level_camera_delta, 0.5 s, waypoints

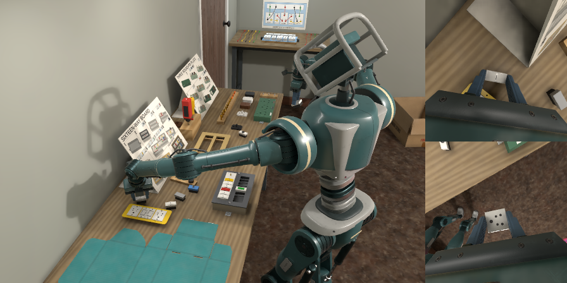R 420 834 1730, -2 100 1, 47 0 88, 44. L -321 1013 1189, -7 94 34, 97 -1 24, 44. Base. Camera 1047, -1 53 85, 100 2 0

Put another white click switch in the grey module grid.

R500500500501500501487 L504468500501501500486 B500500500
